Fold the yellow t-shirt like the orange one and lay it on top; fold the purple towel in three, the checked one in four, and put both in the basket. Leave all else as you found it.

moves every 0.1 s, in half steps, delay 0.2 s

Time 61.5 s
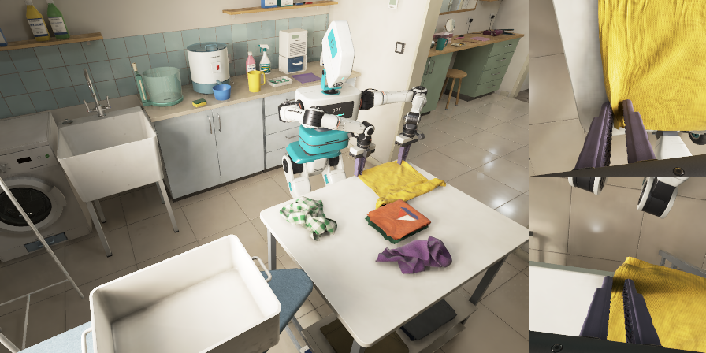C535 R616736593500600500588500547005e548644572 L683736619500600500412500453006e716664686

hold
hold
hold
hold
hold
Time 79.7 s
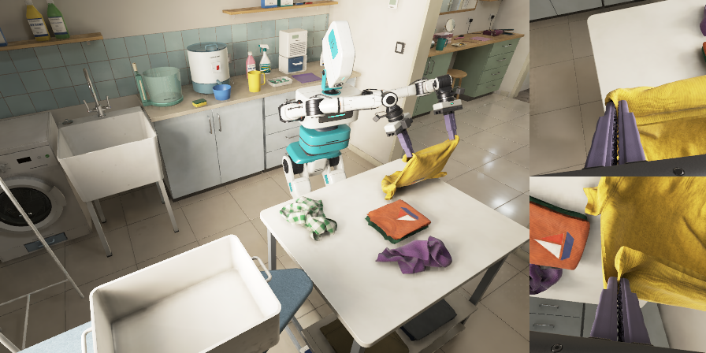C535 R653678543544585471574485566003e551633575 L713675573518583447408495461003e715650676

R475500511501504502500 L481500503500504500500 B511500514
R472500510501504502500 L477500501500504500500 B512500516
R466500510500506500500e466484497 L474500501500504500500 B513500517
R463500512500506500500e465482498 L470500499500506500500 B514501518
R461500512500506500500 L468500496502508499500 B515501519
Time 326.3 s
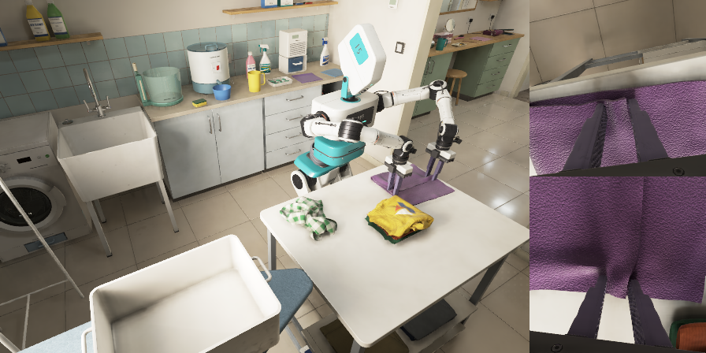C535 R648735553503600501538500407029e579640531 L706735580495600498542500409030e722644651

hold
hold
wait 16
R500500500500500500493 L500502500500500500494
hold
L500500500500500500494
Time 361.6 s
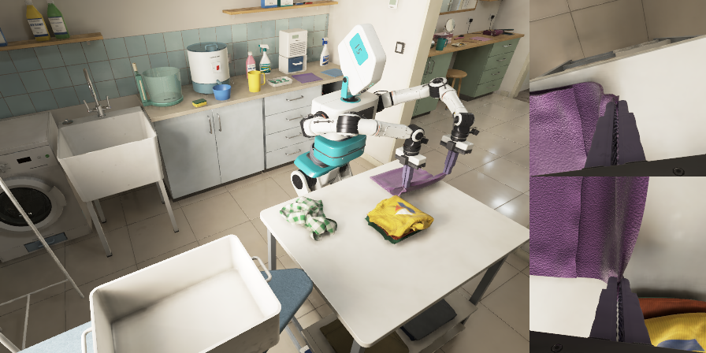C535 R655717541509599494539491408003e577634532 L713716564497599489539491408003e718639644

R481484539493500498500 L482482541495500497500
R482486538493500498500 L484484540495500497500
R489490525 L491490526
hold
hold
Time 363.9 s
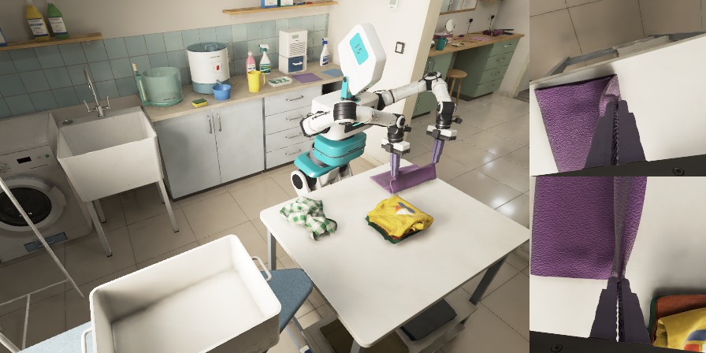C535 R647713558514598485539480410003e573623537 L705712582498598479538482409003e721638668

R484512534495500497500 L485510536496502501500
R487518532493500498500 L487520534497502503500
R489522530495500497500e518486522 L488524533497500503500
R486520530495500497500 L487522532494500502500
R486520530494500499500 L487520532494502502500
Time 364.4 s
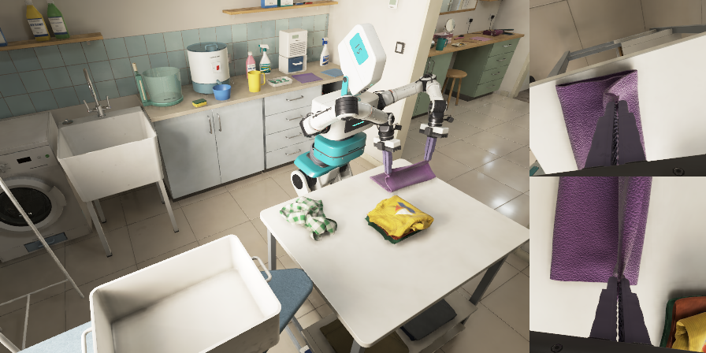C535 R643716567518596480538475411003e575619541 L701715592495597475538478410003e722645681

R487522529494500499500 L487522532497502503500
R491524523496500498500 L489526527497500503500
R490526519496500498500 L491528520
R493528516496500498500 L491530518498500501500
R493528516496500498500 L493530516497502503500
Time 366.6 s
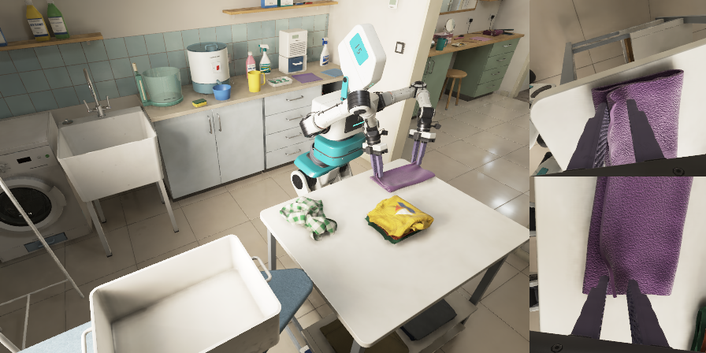C535 R638730579522594472537466414025e590618551 L696729604491595469538475411025e719660698

R476490528522500508500e470508470 L486492533518500506500
R474472525525500511500e454510460 L487474532519502507500e506490485
R471452519526500512500e440512456 L489454525520502509500
R477444501520500509500e436506464 L494448508514500507500
R482446481511500504500 L502446490507500502500
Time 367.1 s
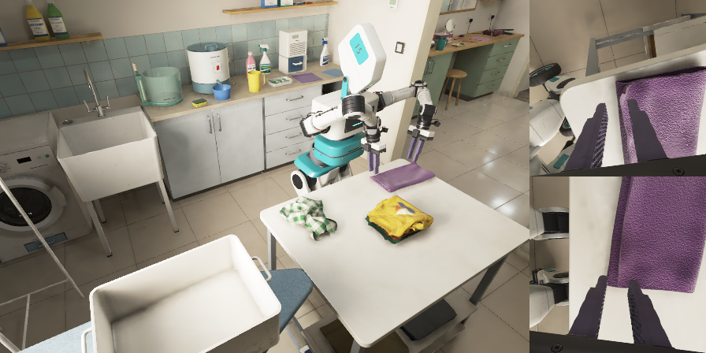C535 R633727585515598488539483409028e581620543 L693727612486597481539488409028e719659697

R483448473505500503500 L504446483504500502500
R481448471503500503500 L503446479504500502500
R483448470503500503500 L505448481
R483450473504500502500 L505452481503500500500
R490468485 L503470487
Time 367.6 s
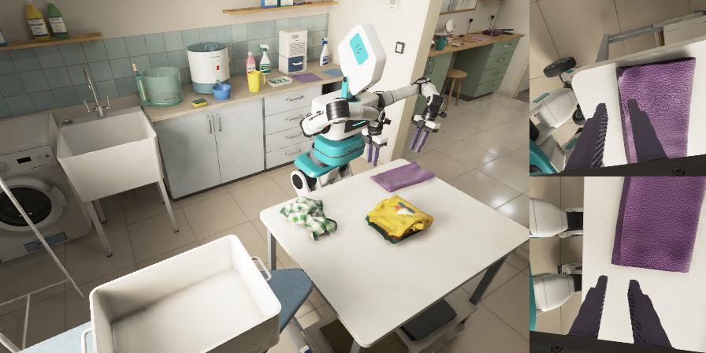C535 R627711581509600502539498408028e564621536 L692711611481598491539499408028e721652690

R498490494
L501500502
hold
R495500497
R471496475498492501500
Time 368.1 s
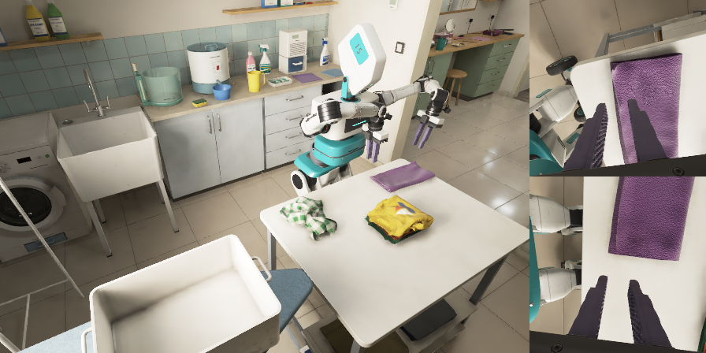C535 R624704578508600504539500408028e558621534 L693704608481598492539500408028e722648687

R448490450498484504504
R435486437498482504500e416524487 L499500498
R433486439497482505506
R433486441497482505500
R433488439497482505505
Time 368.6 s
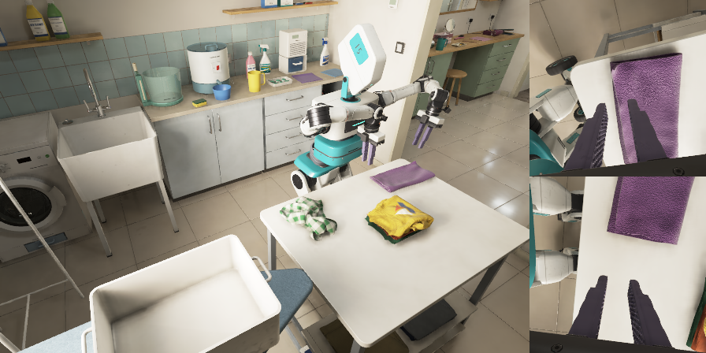C535 R615702569506600503548500412028e545625532 L693704608481598492539500408028e721648687

R432488437497482505500
R433486439497482505500e427530509
R435486437497482505500e431530514
R433488439497482505500e435534515
R430494441495484504500
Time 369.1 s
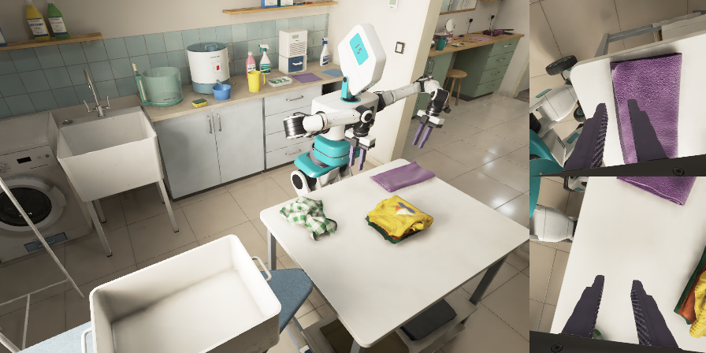C535 R597699552503600502562500421037e522635532 L693704608481598492539500408028e722648687

R427500444497486503500
R425504445498488501500
R424504443498490501500
R423504445498490501500
R424504446498488501500
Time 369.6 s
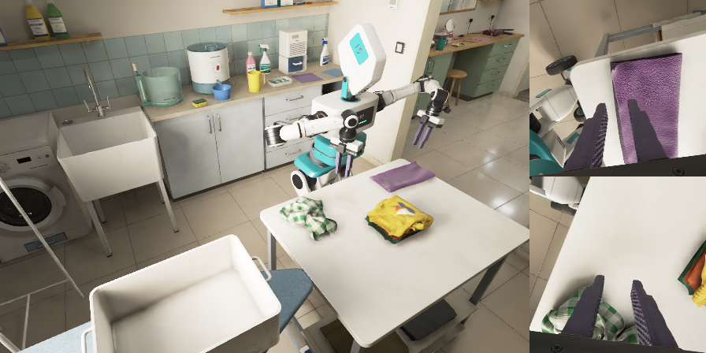C535 R577698537501600501573500431037e504647538 L693704608481598492539500408028e722648687

R425504445498488501500
R425504445500490503500
R425502445500490503500
R428502448498488501500
R445502460
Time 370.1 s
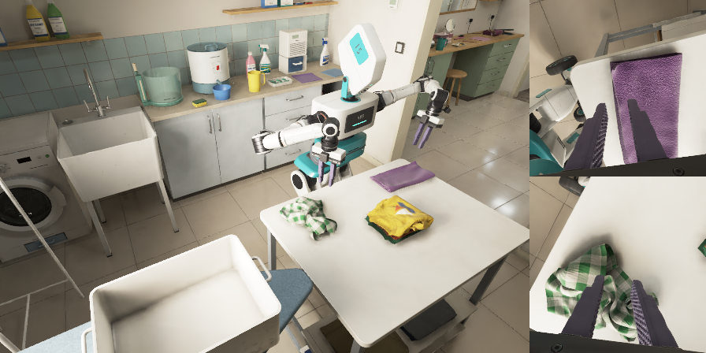C535 R559699524501600501579499439037e491660546 L693704608481598492539500408028e722648687

R467502473497496503500
R479500481497496503500
R479500484498496501500
R476500484
R479502484498498501500
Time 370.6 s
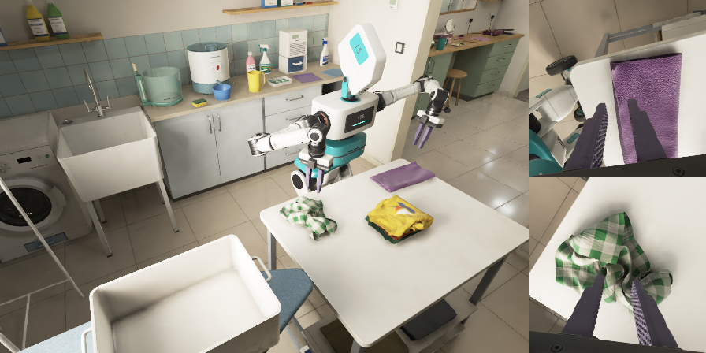C535 R544699513500600500584500445037e487665551 L693704608481598492539500408028e722648687

R481502487498496501500e495500504
R488500492500498500500e497492505 Le498496501
hold
hold
hold
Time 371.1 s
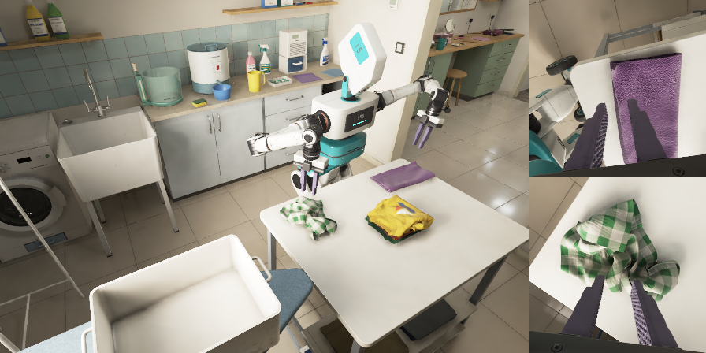C535 R539699510500600500585500447037e486665553 L693704608481598492539500408028e722648687

hold
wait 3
Re501492502
hold
Re500494503
hold
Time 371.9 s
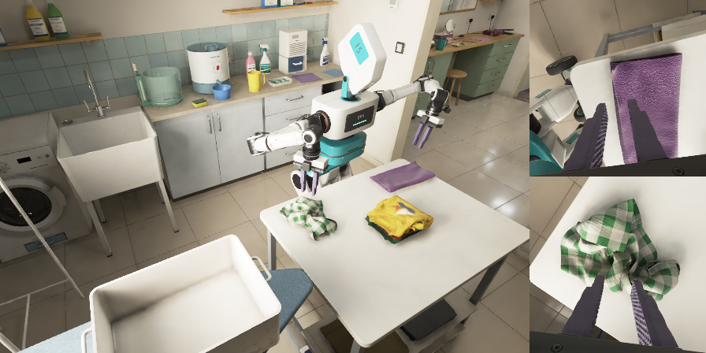C535 R539699509500600500585500447037e486664553 L693704608481598492539500408028e722648687

Re501498502
Re500498497
Re502496499
Re503494500
hold
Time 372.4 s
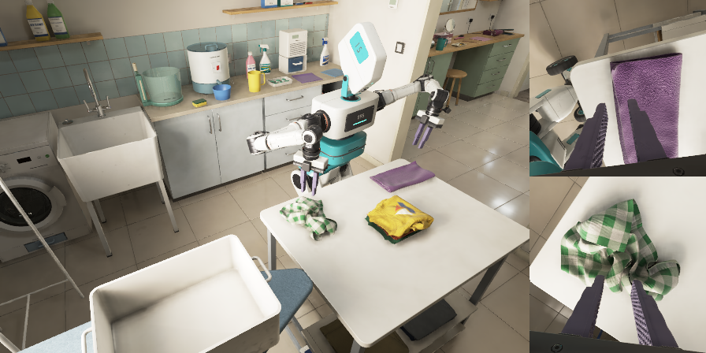C535 R539699510500600500585500447037e486664553 L693704608481598492539500408028e722647687

Re503496500
Re501498502
Re501498502
Re503498500
R500500500e502496499
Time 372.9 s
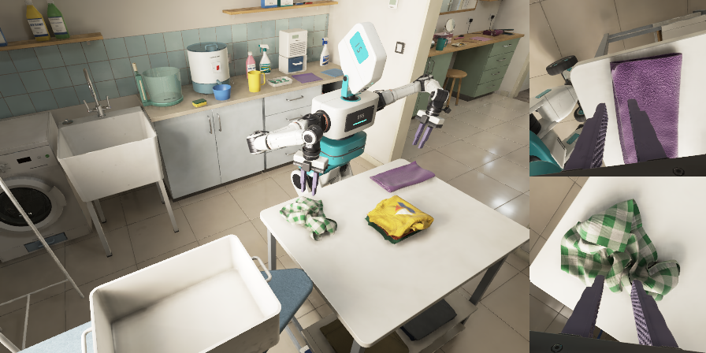C535 R539699510500600500585500447037e486663553 L693704608481598492539500408028e722647687

Re503498500
Re490424529 Le498500501
Re490402537
Re494382539
Re504364536
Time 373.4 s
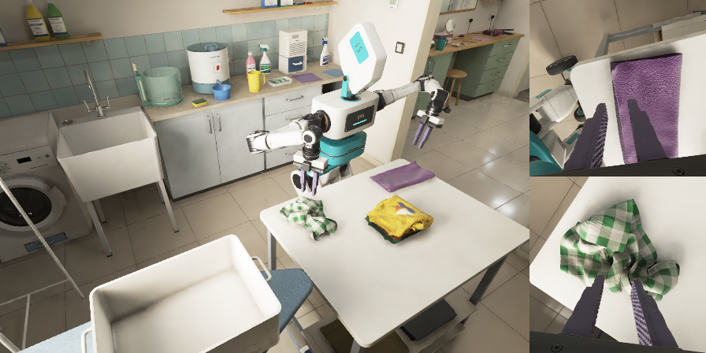C535 R539700510501600500585499447037e485663554 L693704608481598492539500408028e721647687

R515484493e514354533
Re526354528
R523496494501494510500e539374509
R524518501508498516500e550416476
R518534506516504523500e557452453
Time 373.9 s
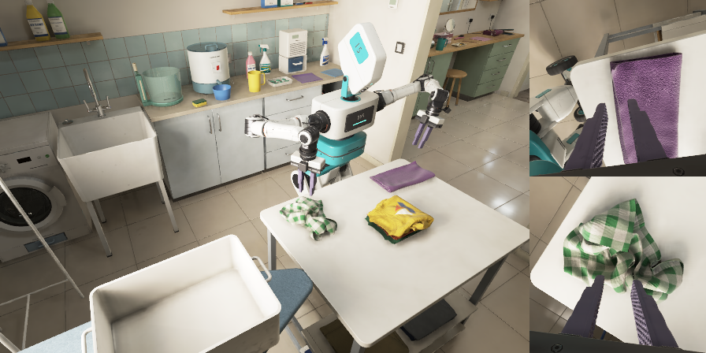C535 R537700510501600500584499445037e484643562 L693704608481598492539500408028e721647687

R515540508519508526500e563464445
R518540509519508526500e572466443
R519538510518508524500
R519538510519508523500
R518538509520508525500
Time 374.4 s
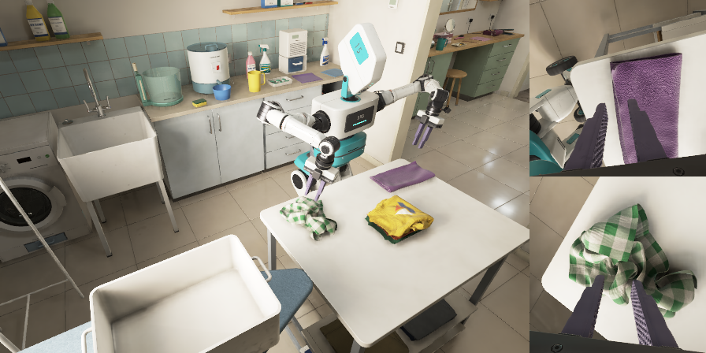C535 R543707511480597514580524444037e501627551 L693704608481598492539500408028e721647687

R518536509519506526500
R520536509518506524500
R516530507515506521500
R508516504
hold
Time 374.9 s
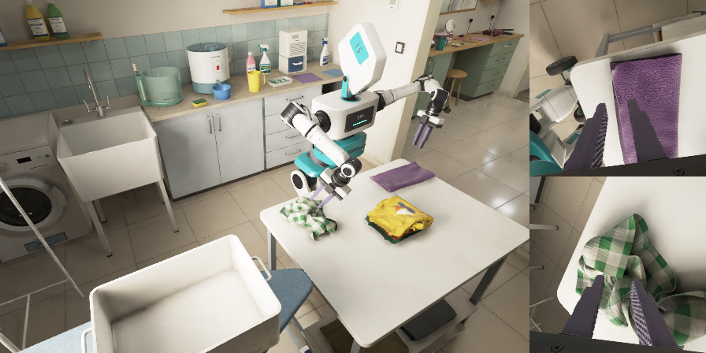C535 R548717514460585533566552447037e526625536 L693704608481598492539500408028e721647687

hold
hold
R491512505500500500495
R483524511500500500490
R480528514
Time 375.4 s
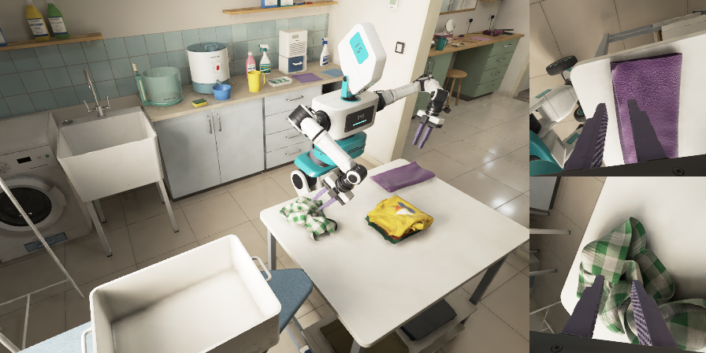C535 R549719514456582537563557447037e531626533 L693704608481598492539500408028e721647687

R482526513
R485522510
R488520507
R491520508
R491518508
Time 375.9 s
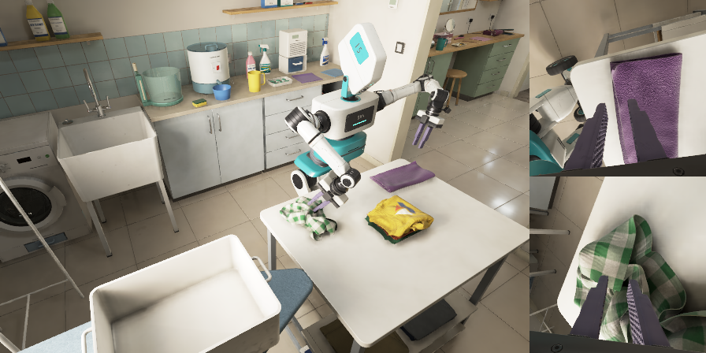C535 R545726517456582537563557447027e527628533 L693704608481598492539500408028e721647687

R494510505
hold
hold
R500500500
hold
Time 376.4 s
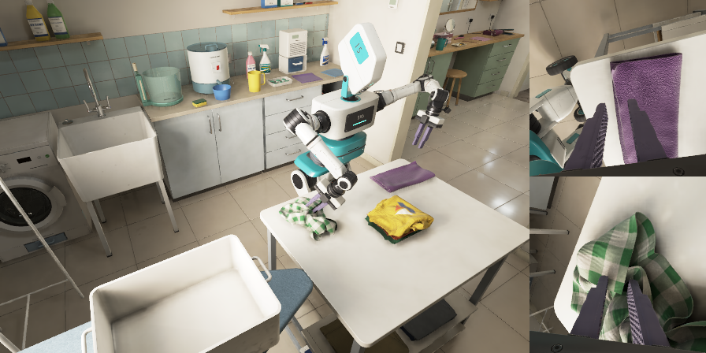C535 R543729519456582537563557447027e526629533 L693704608481598492539500408028e721647687

R500500500500500500494
hold
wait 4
R500500500500500500495
hold
hold
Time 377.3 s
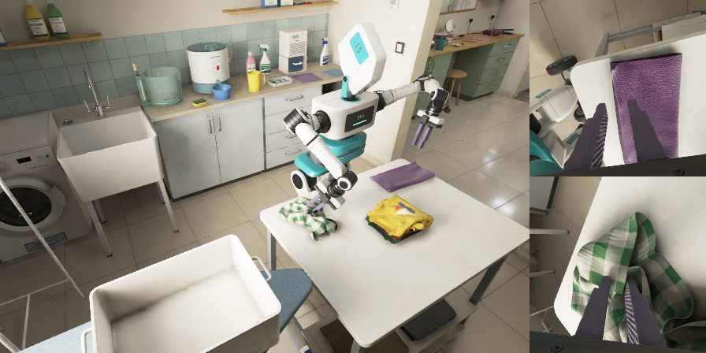C535 R543729519456582537563557447021e526629533 L693704608481598492539500408028e721647687

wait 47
R500500500500500500492
R500500500500500500492
R500500500500500500492
R500500500500500500493
R500500500500500500495
hold
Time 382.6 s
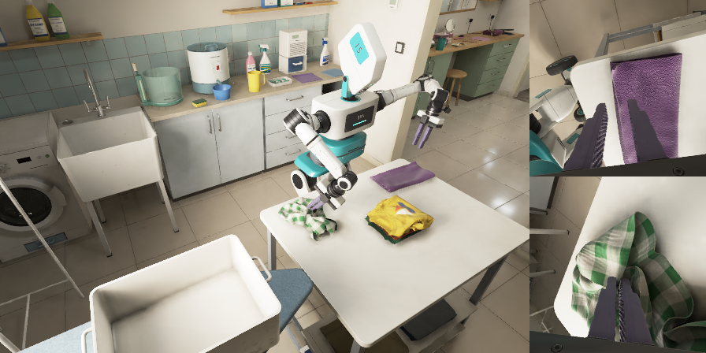C535 R543729519456582537563557447006e526629533 L693704608481598492539500408028e721647687

hold
hold
hold
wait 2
R500484497497502497500
R503468495495506494500
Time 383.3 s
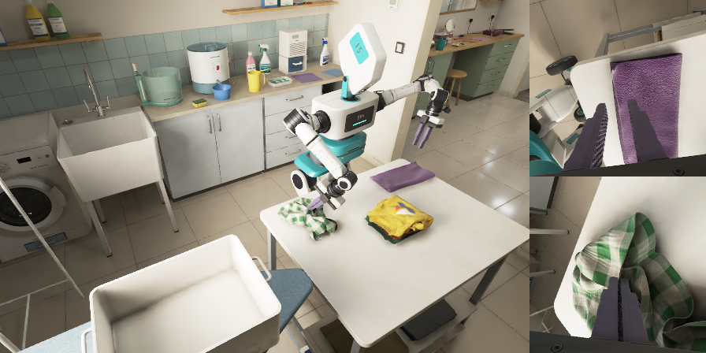C535 R543729519456582537563557447002e526629533 L693704608481598492539500408028e721647687

R505460493494506492500
R503462495494506492500
R502462493494506492500
R502464493494506492500
R502478496
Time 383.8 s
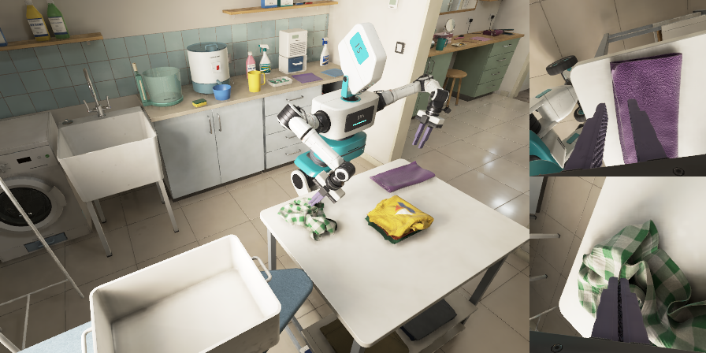C535 R544720517463587534564550442002e520626537 L693704608481598492539500408028e721647687

hold
hold
hold
hold
R503478500496506493500
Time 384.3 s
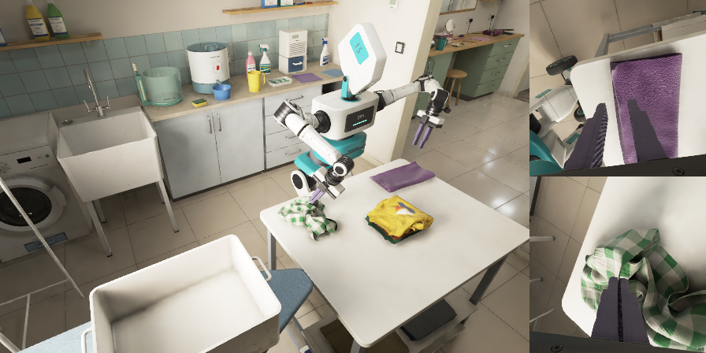C535 R544717516466588533564547439002e517625540 L693704608481598492539500408028e721647687

R506454501491510486500
R504444502492512484500
R503446500493512485500
R504448499493512485500
R506446501492512484500
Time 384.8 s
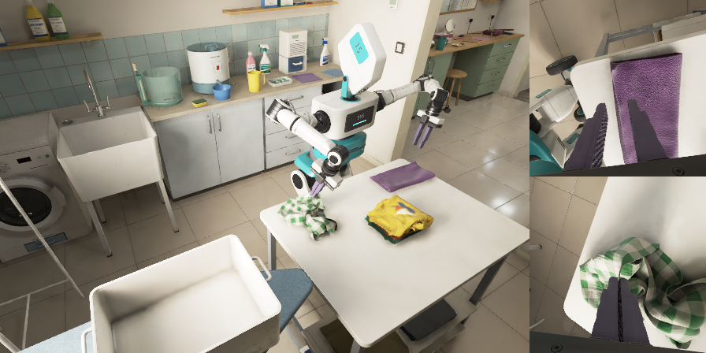C535 R545707517477593530563537432002e509624545 L693704608481598492539500408028e721647687

R504444502492512484500
R504446499493512485500
R504446499494512484500e477498529
R504448499493510485500e481498527
R503468500495506491500
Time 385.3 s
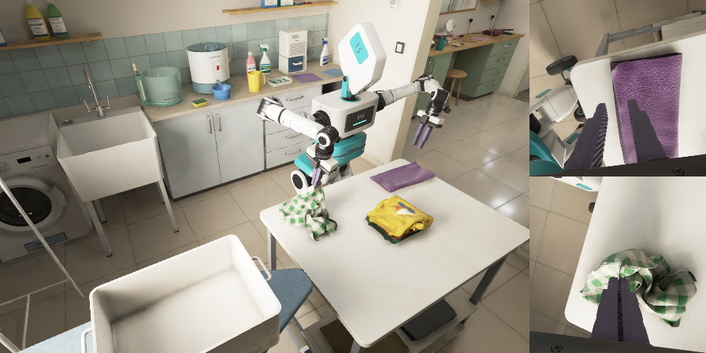C535 R546693516495597524560523423002e499625554 L693704608481598492539500408028e721647687

hold
hold
R500500500
hold
hold
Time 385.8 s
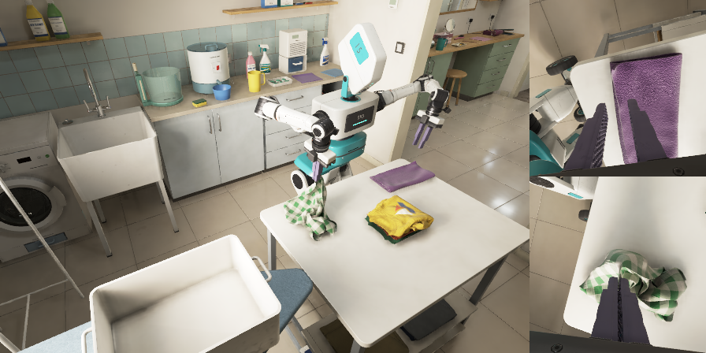C535 R547687516501598522558517420002e496625558 L693704608481598492539500408028e721647687

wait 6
R509466498495504488500
R519430497492508478500
R523416499488510473500
R523418499488508473500
R522418498489508475500
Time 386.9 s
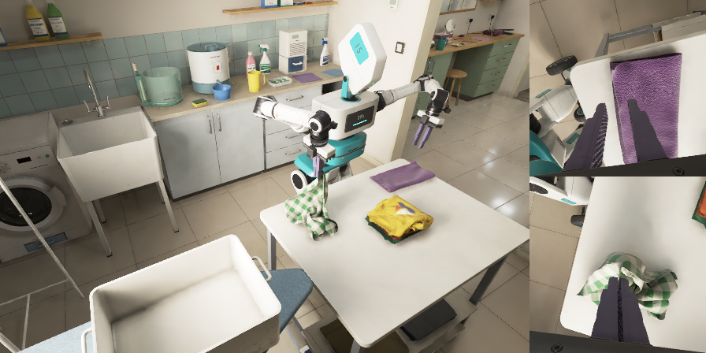C535 R548682516507598520557512419002e494625560 L693704608481598492539500408028e721647687

R522416498491510474500
R523416499491510474500
R523416499488508473500
R523416499487502475500e498488517
R526416499486498477500
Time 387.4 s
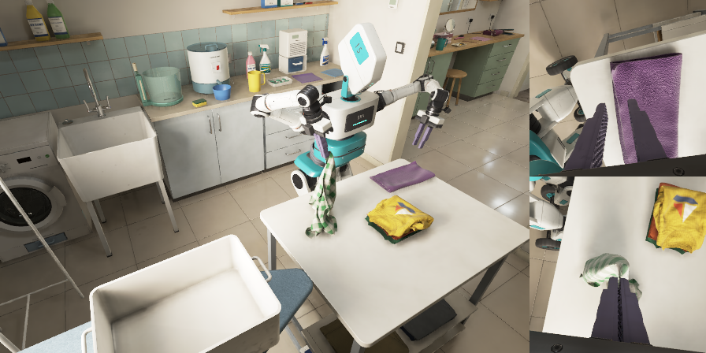C535 R554657516534594507549488414002e491625566 L693704608481598492539500408028e721647687

R527416498486496477500
R528416500486496477500
R526414499486496477500
R527414501485494476500
R527414501485494476500
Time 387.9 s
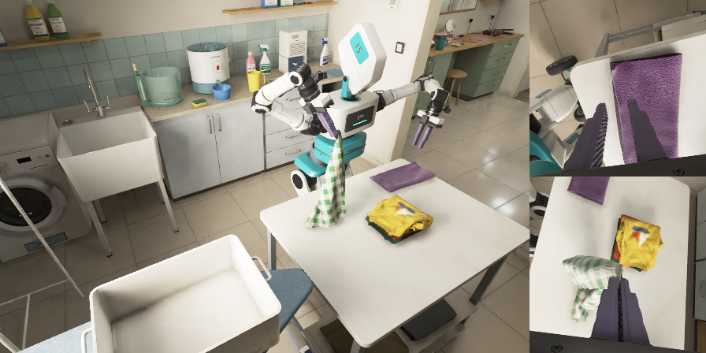C535 R561634515554584496545467417002e492621569 L693704608481598492539500408028e721647687

R527414501486496477500
R527416504486496480500
R528418505485494482500
R529420507483494483500
R529420507483494483500
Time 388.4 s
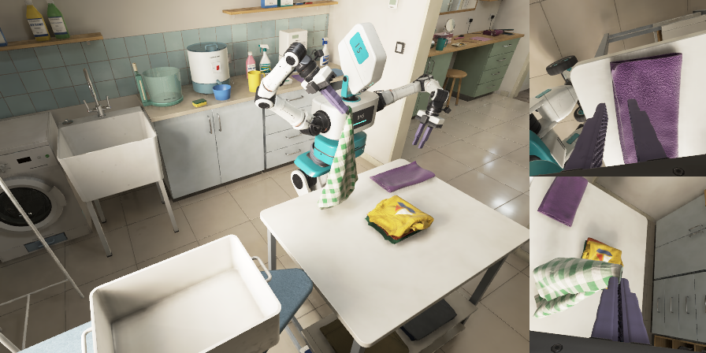C535 R568610516570571489541448425002e496616570 L693704608481598492539500408028e721647687

R528420508485494482500
R529420510486494483500
R529418510486494483500
R528424508486496483500
R517454504491498489500
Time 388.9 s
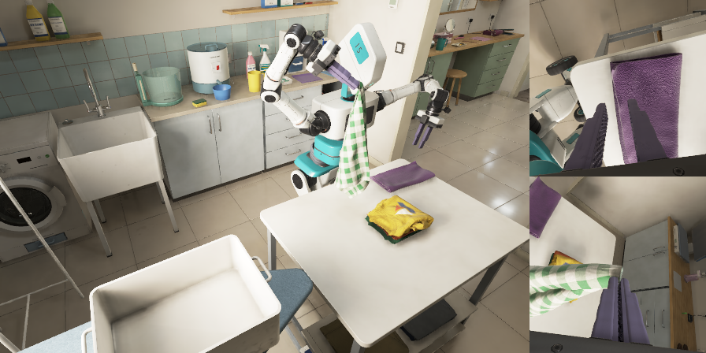C535 R576588518580557484535432435002e503609570 L693704608481598492539500408028e721647687

R504484502
hold
hold
hold
hold
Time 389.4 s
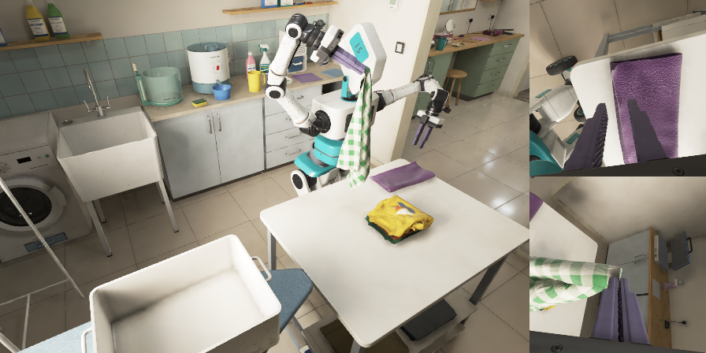C535 R580578519585550482531426441002e507606570 L693704608481598492539500408028e721647687

hold
hold
hold
hold
hold
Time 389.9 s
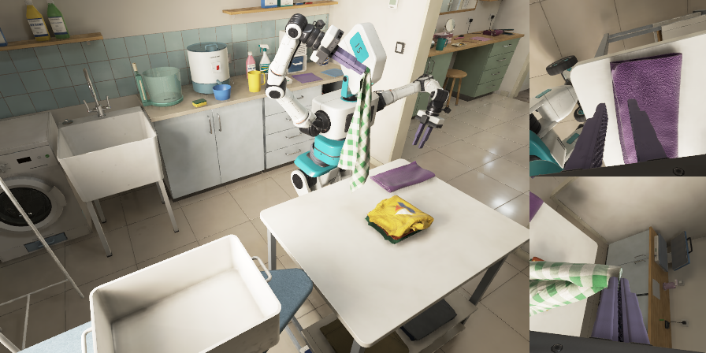C535 R580578519585550482531426441002e507606570 L693704608481598492539500408028e721647687

hold
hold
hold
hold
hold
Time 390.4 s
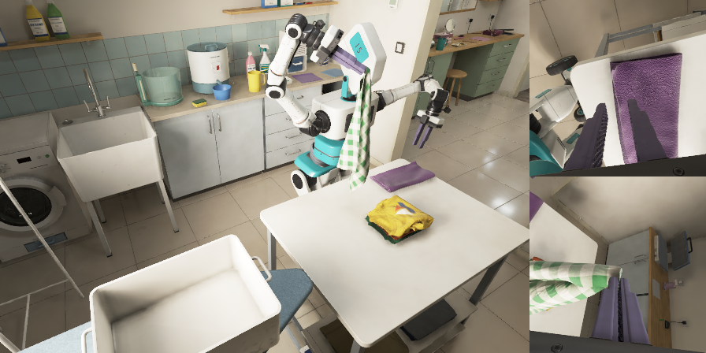C535 R580578519585550482532426441002e507606570 L693704608481598492539500408028e721647687

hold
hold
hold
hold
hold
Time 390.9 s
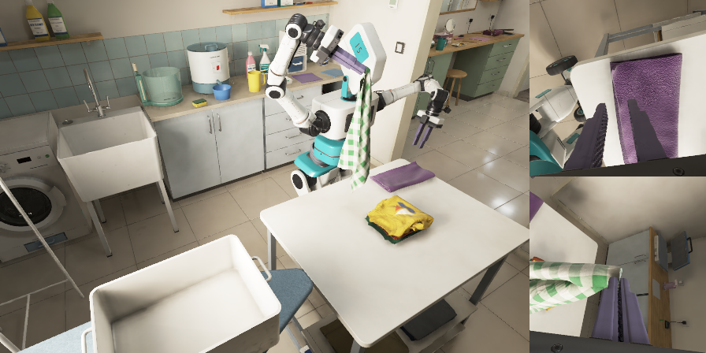C535 R580578519585550482532426441002e507606570 L693704608481598492539500408028e721647687

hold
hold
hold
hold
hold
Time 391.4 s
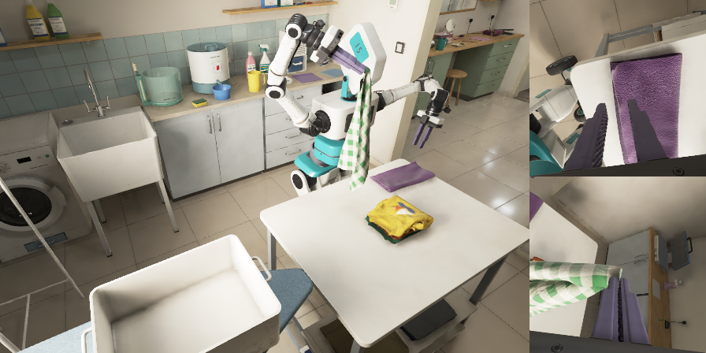C535 R580578519585550482532426441002e507606570 L693704608481598492539500408028e721647687

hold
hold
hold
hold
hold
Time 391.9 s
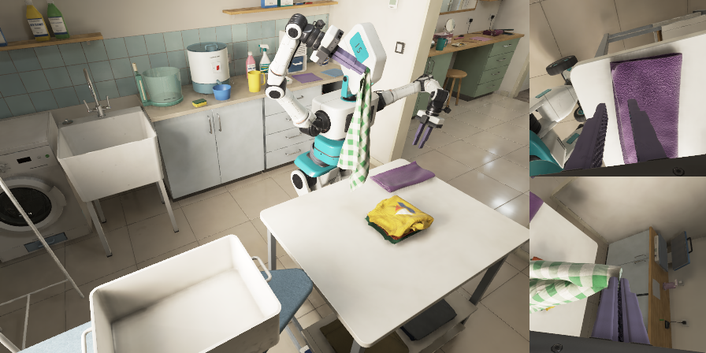C535 R580578519585550482532426441002e507606570 L693704608481598492539500408028e721647687

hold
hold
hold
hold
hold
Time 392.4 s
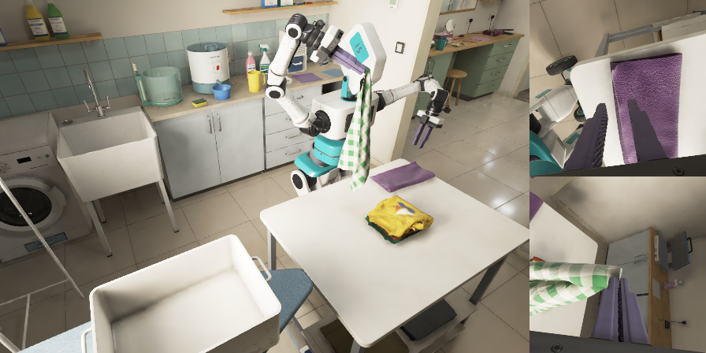C535 R580578519585550482532426441002e507606570 L693704608481598492539500408028e721647687

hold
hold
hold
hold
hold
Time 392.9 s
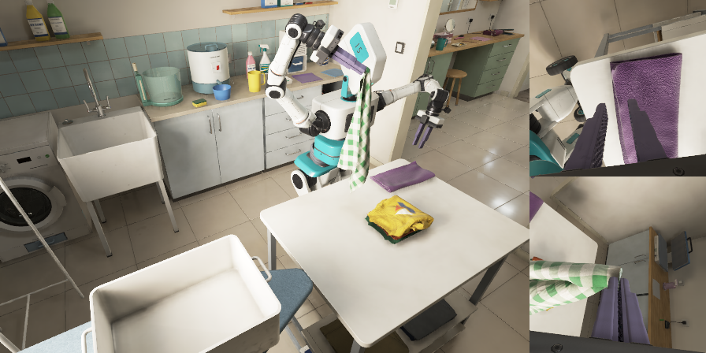C535 R580578519585550482532426441002e507606570 L693704608481598492539500408028e721647687

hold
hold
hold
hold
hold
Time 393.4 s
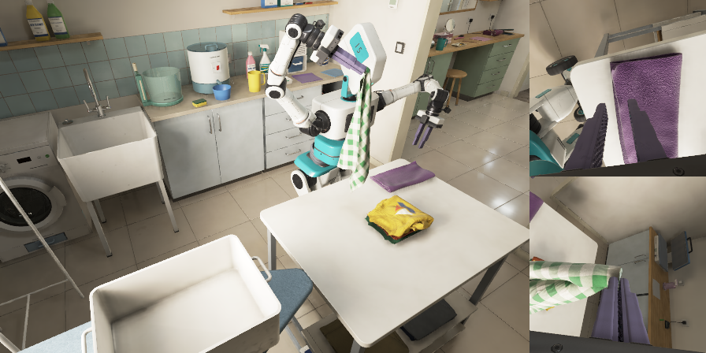C535 R580578519585550482532426441002e507606570 L693704608481598492539500408028e721647687

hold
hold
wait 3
R504500502509506498500 L494490492495500507500
R508502504520514496500 L484480484490498513500
R511504507523516496500 L480476483489498515500
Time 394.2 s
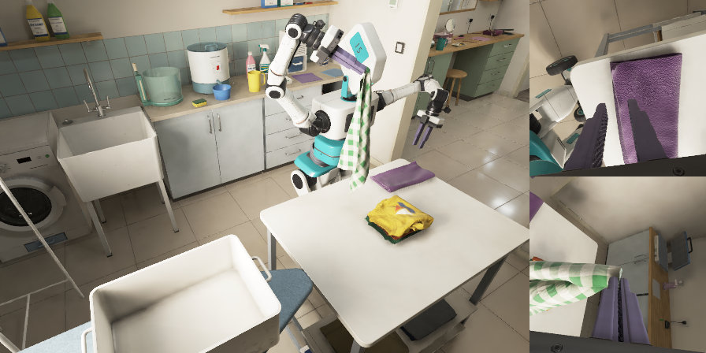C535 R580578519585550482532426441002e507606570 L693704608481598492539500408028e721647687

R509504508524516498500 L481476480487500513500
R508504506524516498500 L481476480487500513500
R509504505526516497500 L480478483489500515500
R509502505525516495500e501498502 L480476483489500515500
R508502506523516496500e501502494 L482476481489498515500
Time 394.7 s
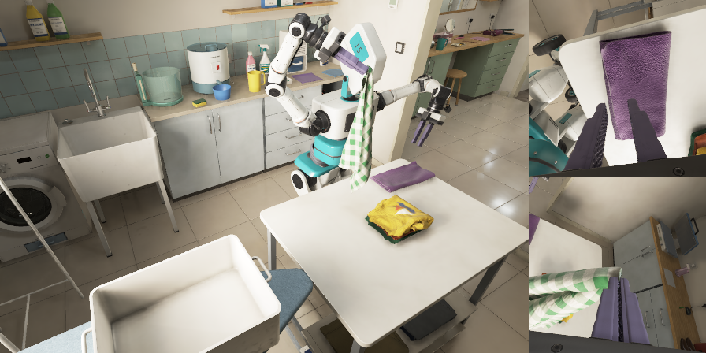C535 R582579521584552481522438425002e507605573 L689699604471594483539496408028e721648689

R508502506524516498500e503500497 L482476481489498515500
R509504505526518497500e503496503 L480476483487500513503
R511504507526516497500e504498502 L480476483487500513500
R509504508524516498500e503500497 L480474483489500515500
R511502507524516498500e503498497 L482474481489498515500
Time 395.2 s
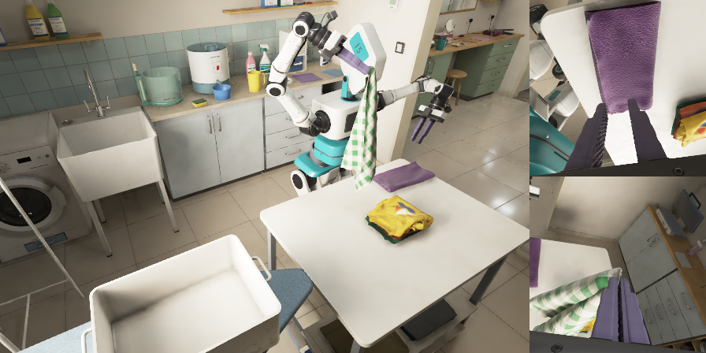C535 R584580522582554481507457410002e507605573 L684692599459587473541492409028e721650690

R511504507524516498500e503498497 L482476481489498515500
R509504508524516498500e503498500 L480476483489500515500
R508504506523516496500e504498499 L482474481487500513500
R508502506525516495500e503498497 L482474481487498513500
R511502507526516497500e506498498 L483474483489498515500
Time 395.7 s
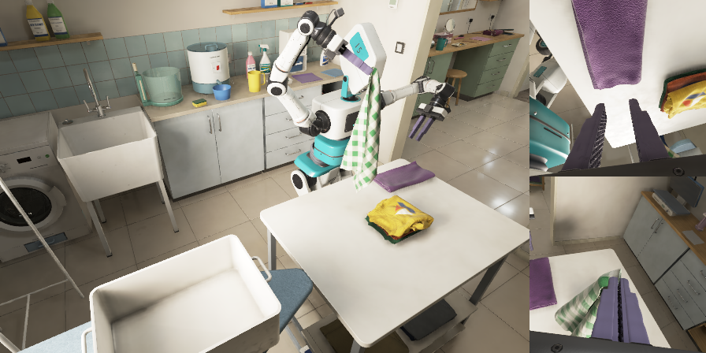C535 R587581524580556481492479403002e508604573 L678685594448578464543488411031e721651691

R511502507524516498500e506494501 L482474484489500515500
R511504507524516498500e504498499 L482476481489500515500
R508504506523518496500e502502496 L479480481490498513500
R507504505523518496500e503500497 L476486484493496514500
R508502506523516496500e502498496 L474488485496496514500
